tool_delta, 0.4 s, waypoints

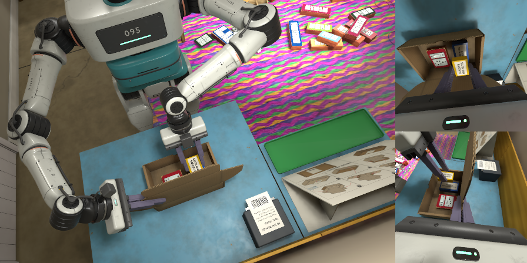R -180 754 158, 65 72 25, 33 3 -94, 2. L -83 797 280, 12 93 -35, 94 0 34, 44. Base. Camera 917, -8 89 45, 100 9 0

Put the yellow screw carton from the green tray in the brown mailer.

R499501501500500500501 L508500540500500500498 B500500500
